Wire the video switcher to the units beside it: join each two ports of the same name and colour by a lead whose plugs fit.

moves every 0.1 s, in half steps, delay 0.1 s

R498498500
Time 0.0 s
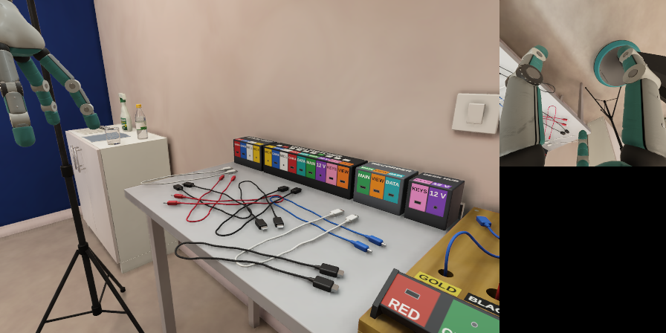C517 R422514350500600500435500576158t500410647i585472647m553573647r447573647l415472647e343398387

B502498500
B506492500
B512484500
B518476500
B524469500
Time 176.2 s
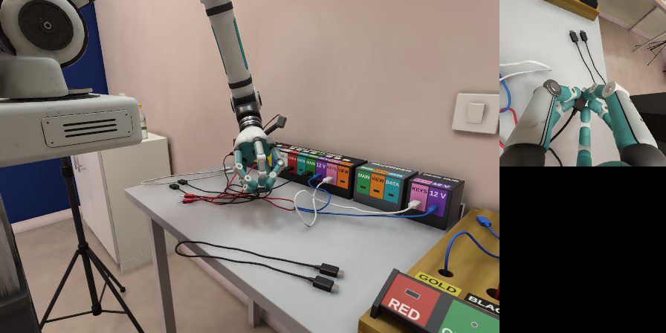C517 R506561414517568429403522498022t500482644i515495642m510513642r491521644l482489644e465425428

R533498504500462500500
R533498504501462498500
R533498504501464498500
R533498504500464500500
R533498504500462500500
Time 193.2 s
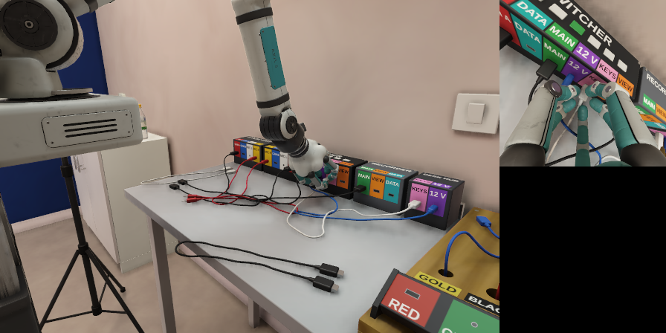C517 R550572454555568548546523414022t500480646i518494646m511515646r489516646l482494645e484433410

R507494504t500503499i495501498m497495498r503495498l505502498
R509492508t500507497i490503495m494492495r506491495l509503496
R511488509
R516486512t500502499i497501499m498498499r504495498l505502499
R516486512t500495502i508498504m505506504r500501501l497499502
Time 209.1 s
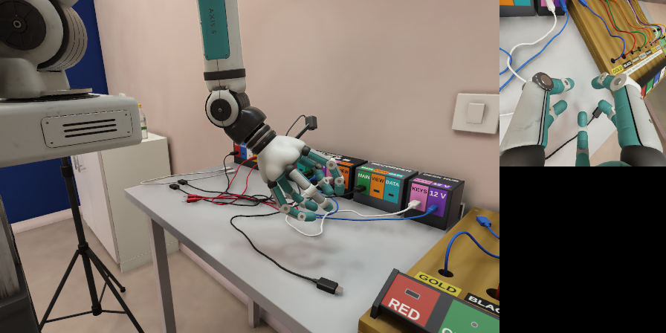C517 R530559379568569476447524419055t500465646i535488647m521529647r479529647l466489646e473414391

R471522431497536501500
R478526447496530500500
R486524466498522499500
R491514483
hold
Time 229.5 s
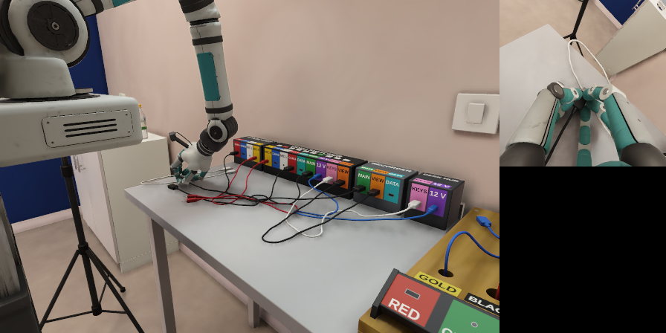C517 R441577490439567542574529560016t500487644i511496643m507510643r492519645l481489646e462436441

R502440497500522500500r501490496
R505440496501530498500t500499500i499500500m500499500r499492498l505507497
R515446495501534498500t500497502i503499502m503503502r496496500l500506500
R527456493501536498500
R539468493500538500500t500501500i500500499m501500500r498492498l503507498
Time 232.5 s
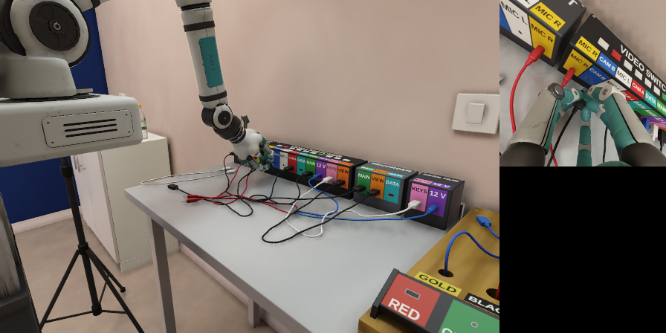C517 R512571495556568547546523414014t500488643i510497643m507509642r494519645l482489645e459432440

Rt500500501i499500500m500499500r498492498l504507498
Ri499501499r499491497l505508497
R499496497t500502499i497501498m499497499r500490497l506508497
Rt500503499m498497499l507508496
Ri496501498
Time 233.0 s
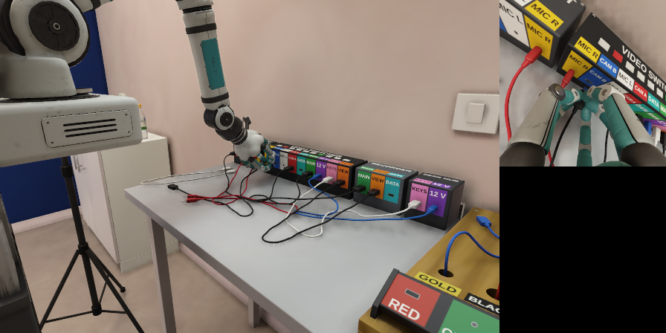C517 R512572496556568547545523414013t500488644i510497643m506509643r494519645l483488645e459432440

Rt500502499r500489496
Rt500502499m498497498l507509496
R503498502498496496500
R508496510494490491500
R512496512494492491500
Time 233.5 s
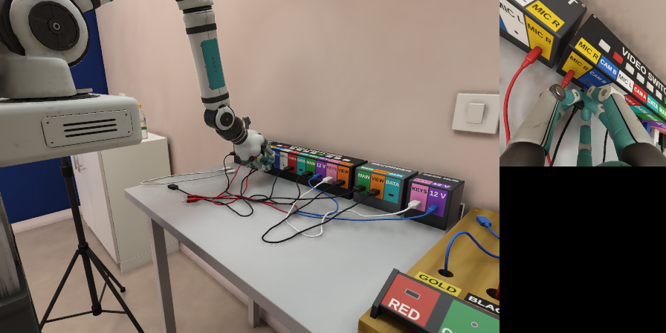C517 R513572497556568548549519415012t500488644i510497643m505509643r494519645l484488645e459432441

R509496508498496496500
R507496504
R506496501
R506498501m499497499
R506500501
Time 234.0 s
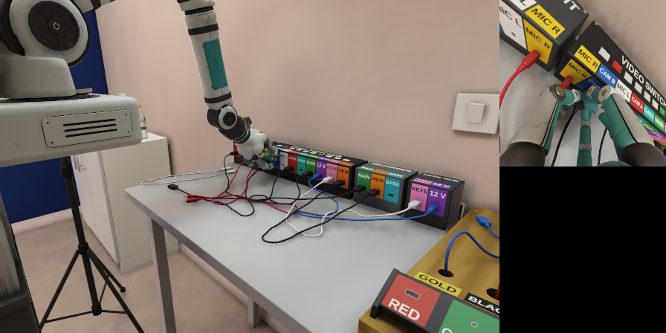C517 R515571499556567548551517416012t500488644i510497643m505509642r494519645l484488645e459433441

R506500501
Rt500498501i501500501m502502501r497493499l501507499
Ri502500502m502502502r497494499l500506500
Ri502500501
R502498501t500502499i498501499m500498499r500491497l505507497
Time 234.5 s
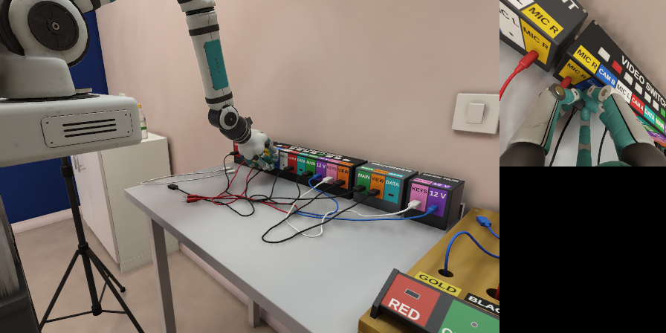C517 R515572499556568548551517416016t500486645i512496645m507511644r491520646l481489646e460433441

Rt500505498i494502497m497495497r504488495l509509495
Ri494502497
Rr503488495
Rt500505497i491503494m496493495r505484492l512510493
Rt500510493i485505489m492487490r509478487l517512488
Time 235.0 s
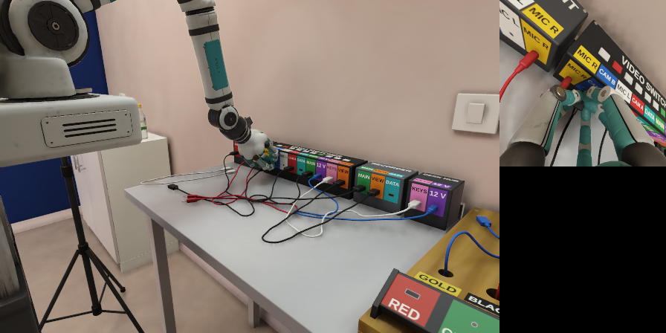C517 R515572499556568548551517416012t500489644i509497643m505509643r493520646l485489645e460433441

R502498501l517512488
Rt500504497i492502495m497494496r504484492l509510494
Rt500501500i496501498m499497499r502488495l505510497
Rt500508496i487504492m494490493r507480489l513513491
Rt500512493i483506488m491486489r510476485l518515487
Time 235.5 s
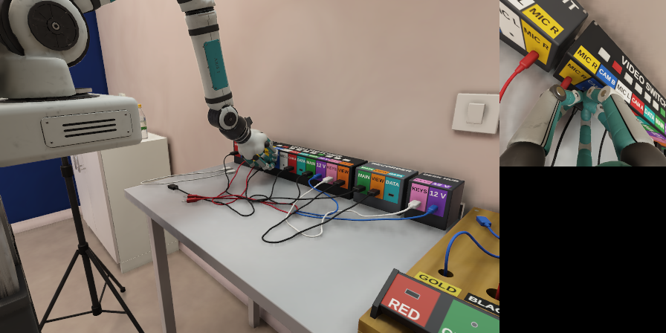C517 R515572499556567548551517416010t500490644i509497643m504508642r493519645l486488644e460433441

R503500502
R505500503t500510493i484505489m492487490r509477486l517514488
R509500505t500509494i485504490m493488491r509478487l516514489
R513500510m493488492r508479488l515514490
R518500513i486504491m494489493
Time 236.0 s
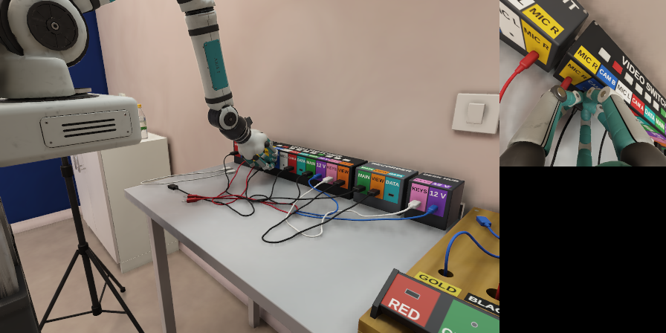C517 R515572499556568547551517416009t500491643i508498643m503507641r493518645l487488644e460434441

R521500515
R522500518t500508495
R522502518i486504491
R521500515m497492495r509481489l515514489
Ri486504491r508481489
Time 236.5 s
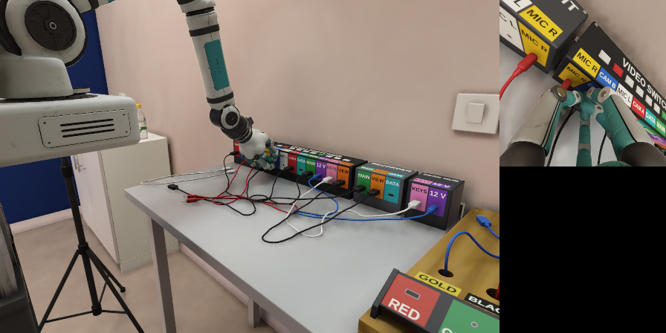C517 R516572500556568547551517415006t500491643i509498643m500505639r493518645l486487645e460434441

Ri487504491m498493496
Rm498494497l515514490
R521498512t500512492i481505486m495489493r512476485l521516485
R525498513t500514491i479506484m494488491r513475483l523517483
R528496515
R523498512
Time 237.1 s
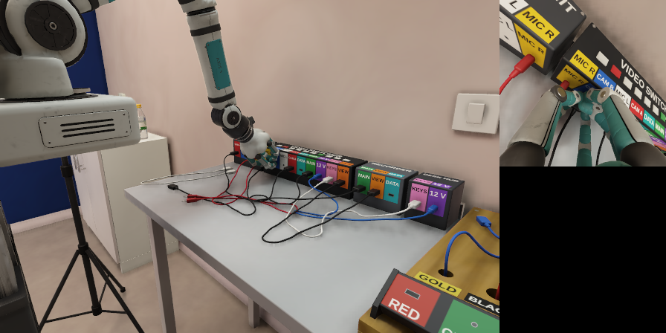C517 R517571500556568547551517416005t500491643i507498643m498503637r494518645l486488644e461434441

Rt500513491i481506485m496490493l521516484
hold
Ri482505486r511476484
Rl521516485
R524500514
R521498512t500507496i489503493m498494497r506486493l513508493
R512498507t500501500i499500500m500499500r501498500l501501500
R506496501t500499500i501500500m500501500r500501500l499500500
R501494498m501501500
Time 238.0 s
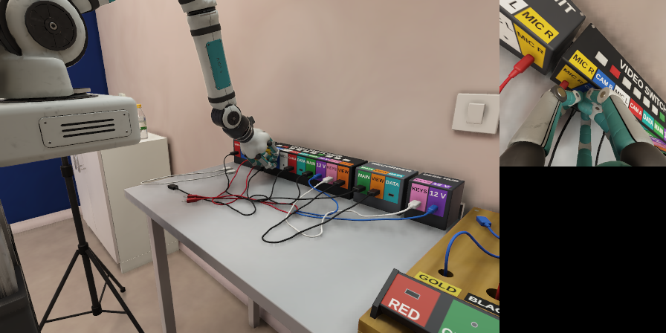C517 R517571500556568548551517416007t500489644i508498643m497503637r494519646l485486645e460434441

R498488496t500499499i501499499m502501500r499500499l500501499
R496480495i502499499m503501500r499500499l499501499
R492468493t500499500i502498500m503502501r499500499
R486454492t500493501i508496501m507507504r495504500l494501500
R466452494499502502500t500487502i513495502m512513507r491506501l489501502
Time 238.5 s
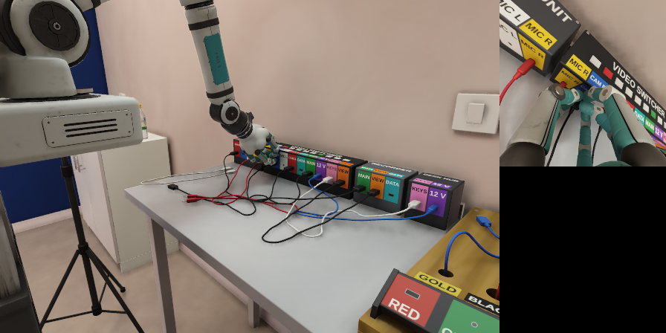C517 R515565499556567548551518416012t500486644i512497643m500506638r492520645l483487644e458428438

R438458502502506501500t500484502i516494503m515517508r489508502l486501502
R413472513502512501500t500485502i516495503m515517506r489509502l485500502
R398486518502516501500t500486501i515495502m513515504r490509501l486499501
R393496519501518503500t500487501i513496501m511513502r491510501l487498501
R394500520503518502500t500489500i512496500m508511501r493509500l489497500
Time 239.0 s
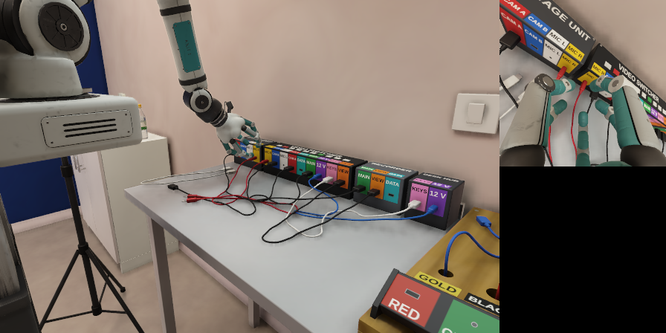C517 R493559503560568542541519411058t500463647i534489647m520528647r477532647l463487647e441422441

R394502520503518502500t500493500r496505500l493498500
R392502521503518502500m503504500l497500500
R396504521501516503500r500499500l500501500
R408510521501516503500r501498500l502501500
R429514520502514501500
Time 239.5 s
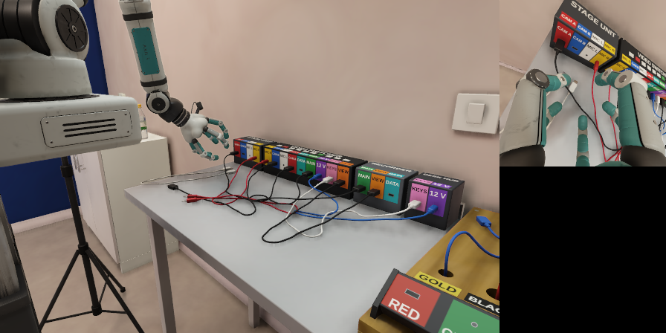C517 R468560508565568535528521406073t500456647i542487646m526535647r473537647l456486647e425423447

R449516518502510501500
R469512512502506501500
hold
R498500499
hold
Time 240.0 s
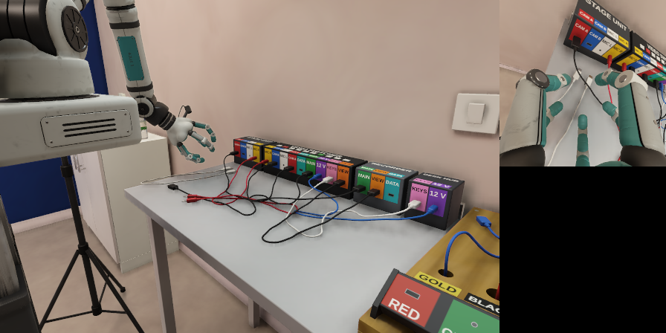C517 R458563512567568531521523405072t500456647i542487646m526536647r474535647l458487647e416427451

hold
R507516497499504502500
R513534498499506502500
R519550500502506501500
R519554500502506501500
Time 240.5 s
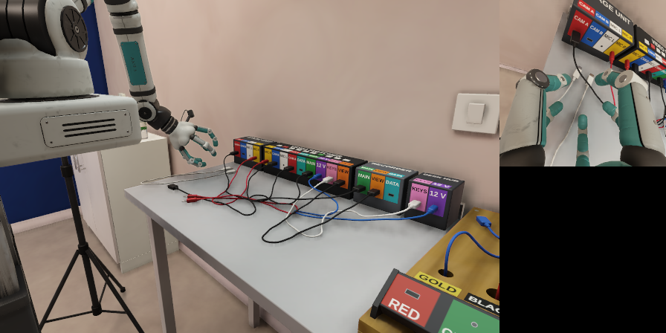C517 R461570512567568529518523404072t500456647i542487646m526536647r474535647l458486647e418433455

R513546498
R503530495500502500500
R492514490
R482504484
R476500478r498501500
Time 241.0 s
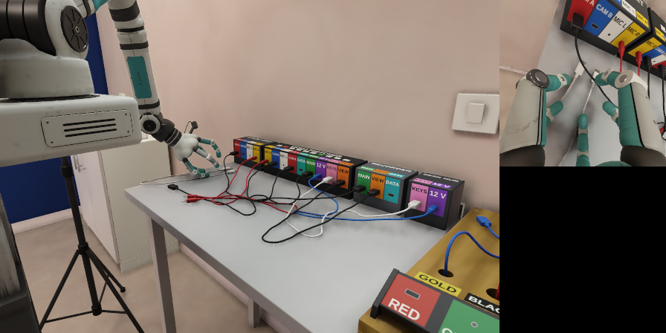C517 R461578511568568527516523404070t500456647i542487646m526536647r476534646l459486647e418439458

R474498477
R472498476r497502500l498501500
R472498476r497502500
R472498476r496503501
R472498476l497500500
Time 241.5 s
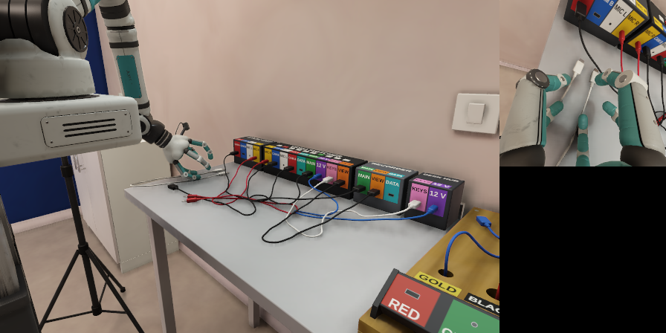C517 R453577506568568527516523404071t500456647i542487646m526536647r476534646l459487646e413437457

R472498476r496503501
R471500478
R474500477r496503501
R474500477
R476500478r495503501
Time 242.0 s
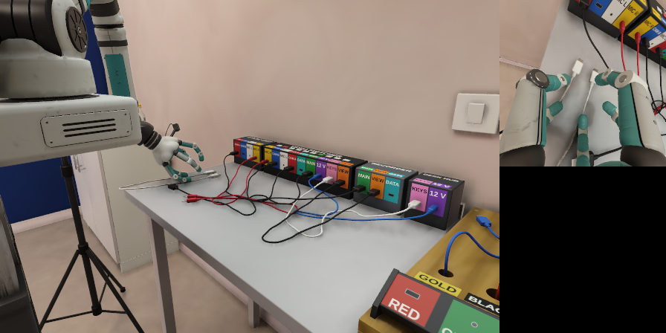C517 R446577500568568527516523404071t500456647i542487646m526536647r475535646l458486646e407436456

R477496479
R487484487500498500500
R496468495500494500500r495503501
R510450503500490500500r500501500l501500500
R523442512500488500500t500502500i499500500m499498500r503499500
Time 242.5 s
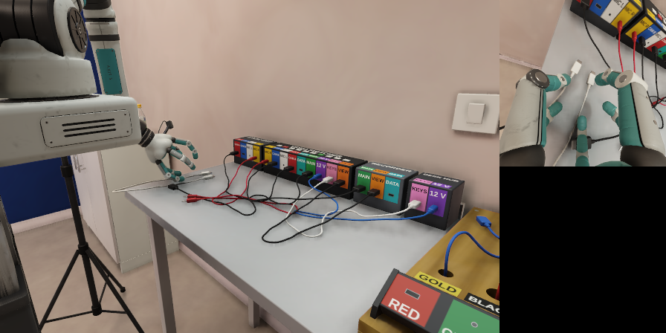C517 R444571498566568530520522405074t500456647i542487646m526536647r471538647l457486646e406430452

R541456525500488500500t500505500i495501500m497495500r505495499l505501500
R552476534500486500500t500509500i492503500m495493500r506492499l508502500
R549490532500488500500t500505500i491503500m497496500r507491500l510503500
R535492523t500505500i495502500m497496500r503496500l504501500
R517496510502496501500t500503500i496501500m497497500r503496500l504502500
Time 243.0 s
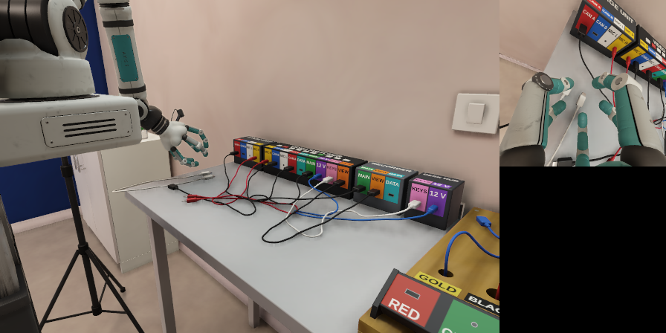C517 R455565506563569536529522407057t500464647i534489647m522530647r478529647l466489646e415426450

Rt500503499i497501499m497496499r502497499l503501499
R500498496501500498500t500507498i490503497m494491497r506492497l510503497
R499496497t500501500i499500500m500499500r501499500l501500500
Rt500502499i497501499m498497499r502497499l503501499
R502500497t500497501i504499501m502504501r498503501l497499501
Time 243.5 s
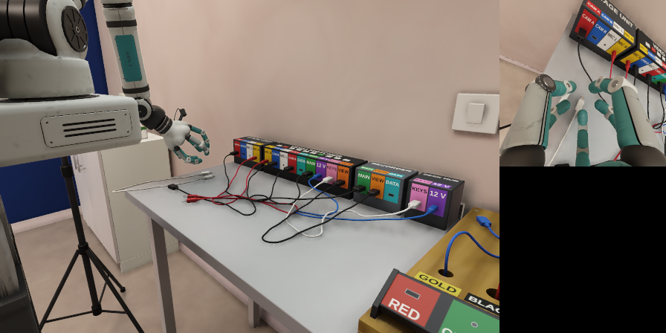C517 R455565507563568537530523407045t500469646i528491645m518524646r482525646l471490645e416426450

R514508485500496500500i503499501r499502501l498499501
R527520474500494500500m502503501
R530544474
R522562478500496500500
R512558488
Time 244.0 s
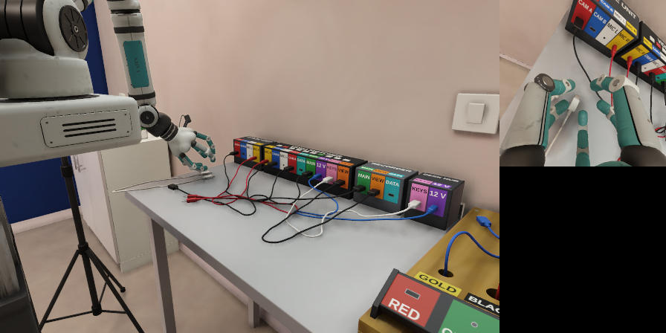C517 R461574502562568539533522408050t500467646i531490646m519527646r481527647l469490646e421432454

R503540495
R499520497
R498508496t500501500i499500500m499499500r501499500l501501500
R498504496t500505500i496501500m497496500r502496500l504502500
R496504495t500508500i492502500m495493500r504494500l506503500
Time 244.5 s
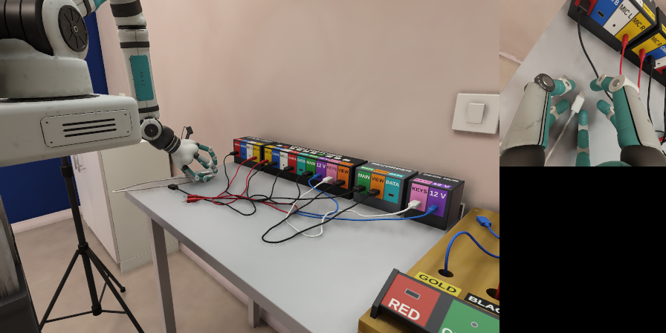C517 R461580502562568539534522409046t500468646i530490646m519526647r483525646l472489646e421437457

R496504495t500510500i490503500m494491500r504492501l508504501
R497504493t500511500i489504500m493490500r505491501l509504501
R497504493t500511500i489504500m493490500r500497500l501502501
Rt500500499i499501498m499498498r500497498l501503498
R498502496t500500498i497501496m498497496r501494496l504505496
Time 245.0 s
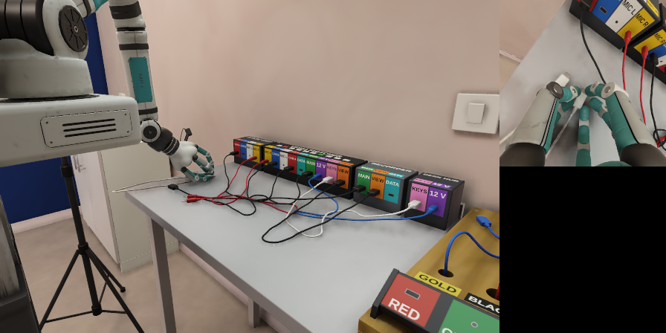C517 R460581501561568539534522409022t500483646i517495646m510514647r489519647l480490647e421438458

Rt500500497i496501495m498497495r503491495l507506495
hold
hold
Ri499500500
hold
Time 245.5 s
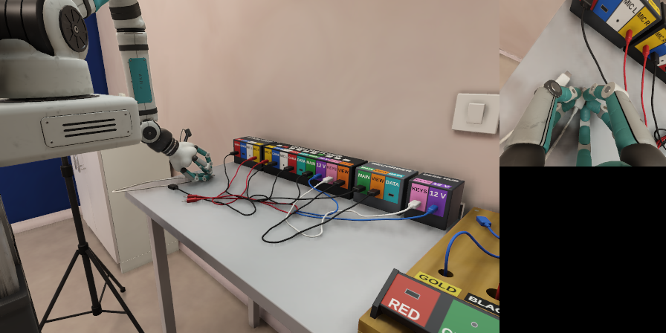C517 R460582501561568539534522409018t500483643i513495642m508511642r493518644l483490644e420439458

hold
R501480498
R502462497
R504440493
R508424491500498500500
R515408483500496500500
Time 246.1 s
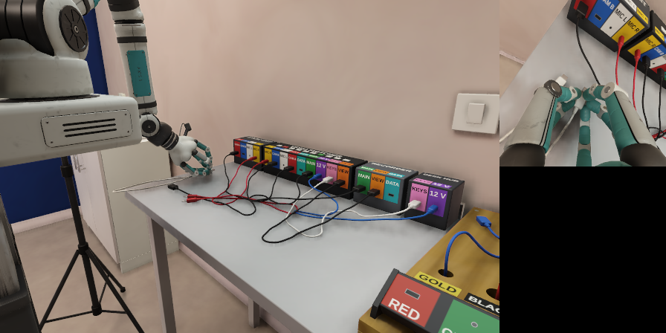C517 R460573501561568540534522409018t500483643i513495642m508511642r493518644l483490644e421428451

R522402476500496500500
R530402469500496500500
R541408464
R555422456500496500500
R568442450
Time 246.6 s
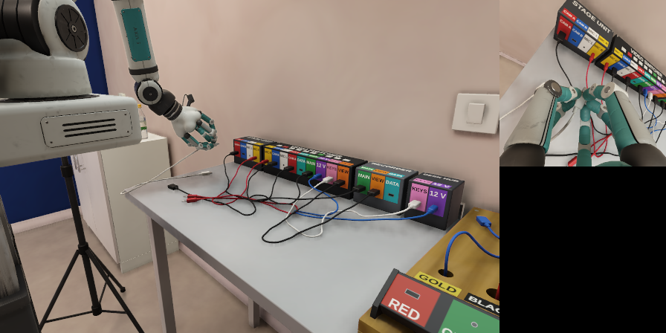C517 R468548494560568542537523410018t500483643i513495642m508511642r493518644l483490644e426408430

R581472446500496500500
R589498449501496498500
R593520451500496500500
R591530454500496500500
R589536453
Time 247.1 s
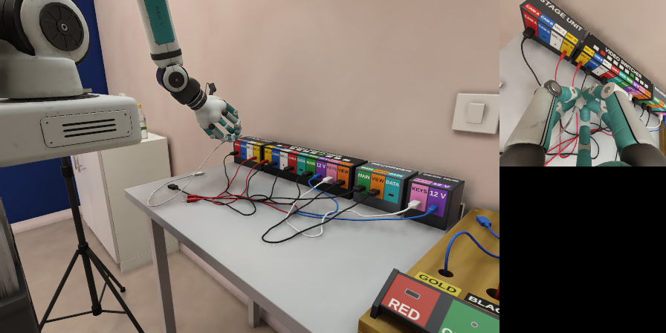C517 R488545482558569544541523411018t500483643i513495642m508511642r493518644l483490644e437406423

R588538455501496498500
R589540458
R589542465500496500500
R587550476500496500500
R582556489500496500500
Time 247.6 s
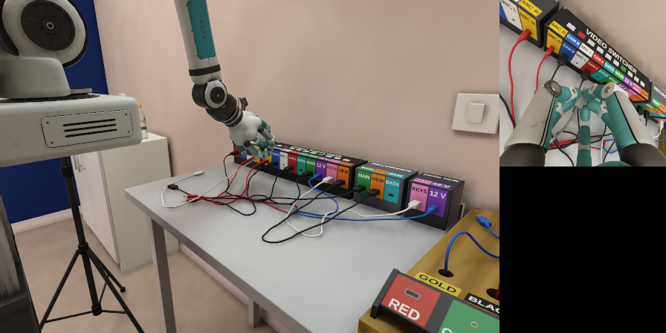C517 R515557471556569546544523413018t500483643i513495642m508511642r493518644l483490644e461418422

R570558505
R555552517
R537540520
R521528515
R510514506
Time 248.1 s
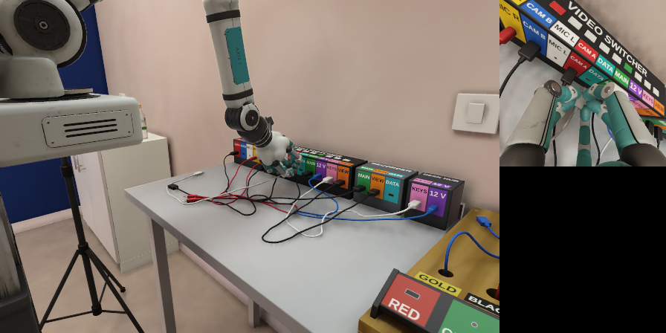C517 R529570473555569547545523414018t500483643i513495642m508511642r493518644l483490644e472429425

Rt500502500i499501500m499499500r500492498l505506498
hold
Rm499499500r501492497
Rt500501500i498501500m499498500r501491497l506507497
Rt500501500m499498500
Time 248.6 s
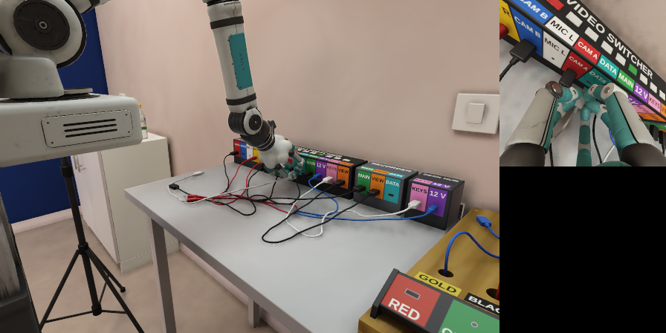C517 R531572474556569547545523414015t500485643i513496642m507510642r494518645l484490644e473432426

R500498500t500501500
R504496505499500502500t500502500i498501499m499498499r500490497
R511496509497500505500m499498499l506508497
R513496510i498501499r501490496
R510496506t500501499i498501499m498498499r501490496
